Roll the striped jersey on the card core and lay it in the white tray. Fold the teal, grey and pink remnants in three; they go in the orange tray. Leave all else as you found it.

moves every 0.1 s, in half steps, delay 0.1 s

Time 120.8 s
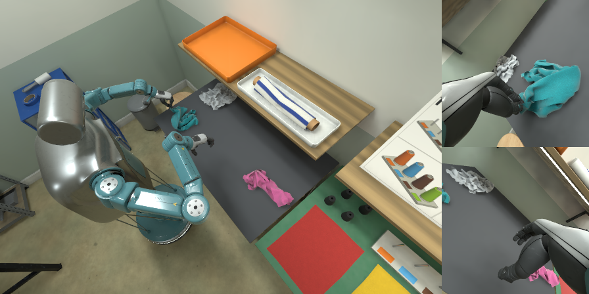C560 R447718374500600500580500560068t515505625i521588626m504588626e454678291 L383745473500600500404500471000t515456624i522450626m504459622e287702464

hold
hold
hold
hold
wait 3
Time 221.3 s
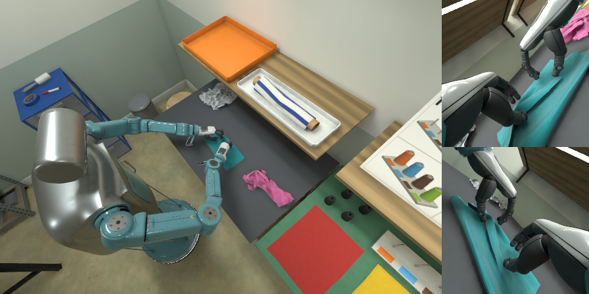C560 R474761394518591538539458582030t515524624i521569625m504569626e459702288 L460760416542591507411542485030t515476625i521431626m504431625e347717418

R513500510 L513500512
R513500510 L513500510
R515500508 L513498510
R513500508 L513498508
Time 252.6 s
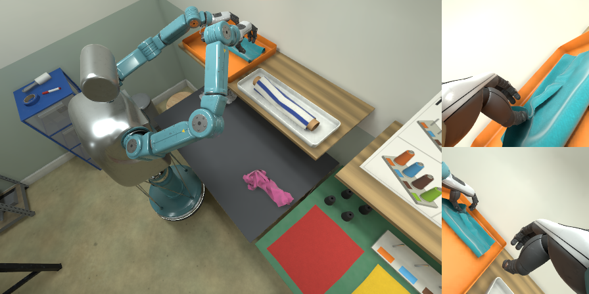C560 R508632440524593529559462572036t515521624i522573625m504572625e469635349 L495659510548587514417550475029t515475624i521431625m504431625e385657492

R503500496 L516498474500510500500
L513500482500508500500
R500500500 L507500491
hold
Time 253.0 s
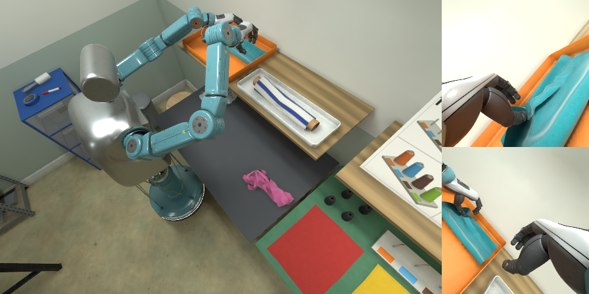C560 R508632440523593529558463572036t515521624i522573625m504572625e469636348 L498659505549587511416550480029t515475624i521431625m504431625e388656489

hold
hold
L498502498t500499500
L494504497t500494499i500503499m500501500
L494506499t500498500i500502500
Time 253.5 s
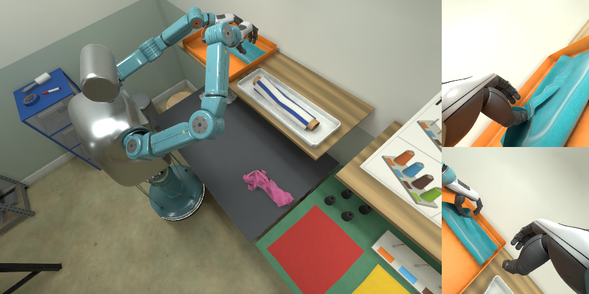C560 R508632440523593529558462572036t515521624i522573625m504572625e469636348 L498659505549587511416550480029t515475624i521431625m504431625e387657490

L494504501t500496500i500504500m500504500
L494502499m500504501
L494504499t500494500i500506500m500506500
L494504497t500497500i500504500m500505500
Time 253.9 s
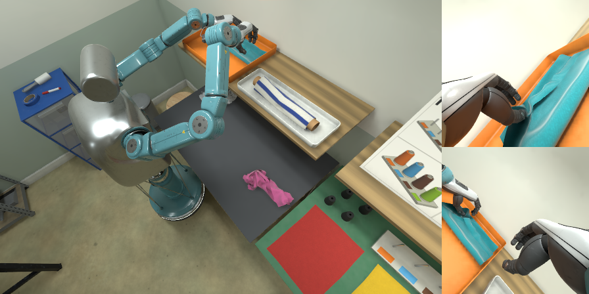C560 R508632440523593529558462572036t515521624i522573625m504572625e469636348 L497660505549587511416550480020t515470624i521435625m504435626e386658492

L494504499t500497500i500504500m500506500
L494504499t500497500i500504500m500505500
L494504499i500504500m500505500
Lt500497500i500505500m500506500
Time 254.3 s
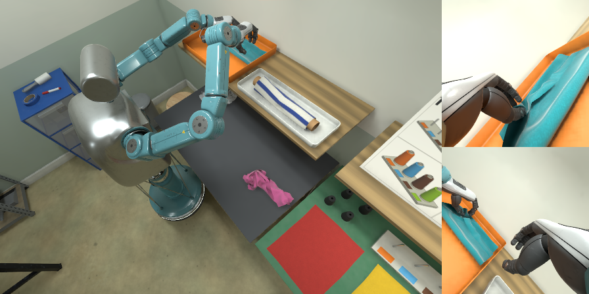C560 R508632440523593529558462572036t515521624i522573625m504572625e469636348 L495661505549587511416550480010t515466624i521441625m504442625e385660493

Lt500497500i500505500m500505500
Lt500497500i500505500m500506500
Lt500496500i500505500m500506500
Li500505500m500506500
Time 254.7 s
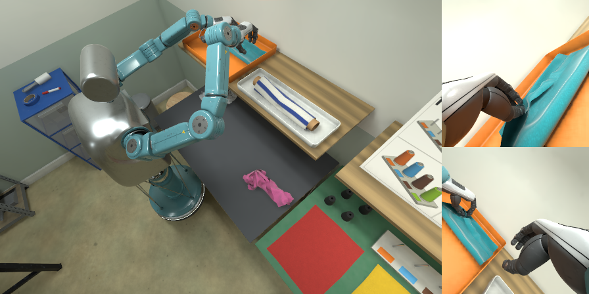C560 R508632440523593529558462572036t515521624i522573625m504572625e469636348 L495661504549587511416550480000t515463624i521446626m504448626e385660493

Lt500496500i500505499
Lt500495500i500506498
Lt500495500i500504499
Lt501489496i499507497m501505497
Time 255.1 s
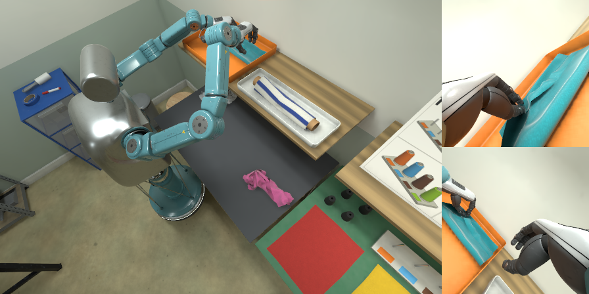C560 R508632440523593529558462572036t515521624i522573625m504572625e469636348 L495661504549587511416550480000t515463626i522449626m504451627e385660493

Lt502482493i498513495m501508496
Lt502477490i498516493m501510495
Lm501509495
L498500500
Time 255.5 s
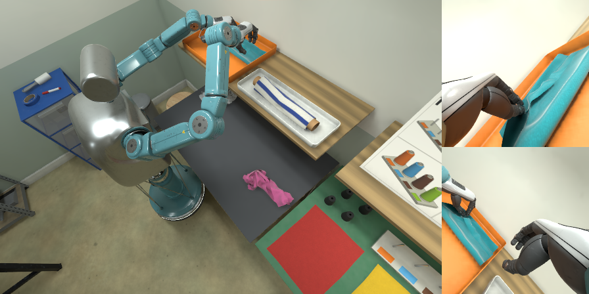C560 R508632440523593529558462572036t515521624i522573625m504572625e469636348 L495660504549586511416550480000t514463625i519450625m503452626e385660493

L497498504
L499494506500498500500
L499490508500496500500
L498486512500494500500
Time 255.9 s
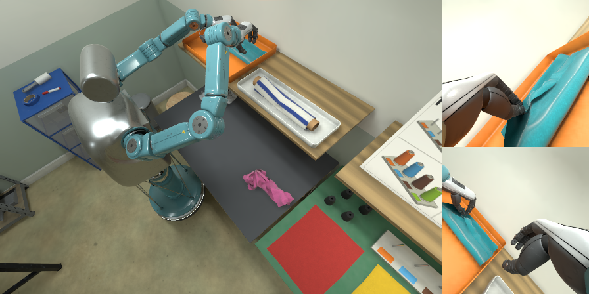C560 R508632440523593529558463572036t515521624i522573625m504572625e469636348 L495659505548587512416550479000t514463625i518450625m504452626e385659493

L498486514500494500500
L498488514500494500500
L498490516500494500500
L498490518502494500500
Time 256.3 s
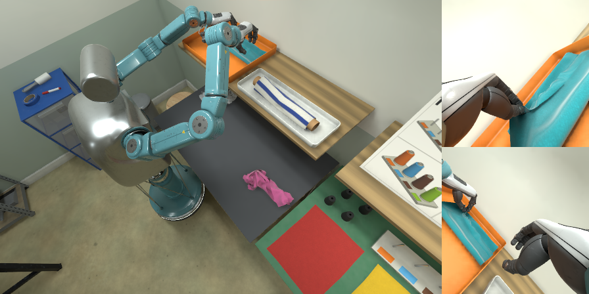C560 R508632440523593529558462572036t515521624i522573625m504572625e469636348 L494657509548587514417550475000t514463625i518450625m504452626e385657493

L498494518502492500500
L498496518500492500500
L500496518500492500500
L499496520500492500500
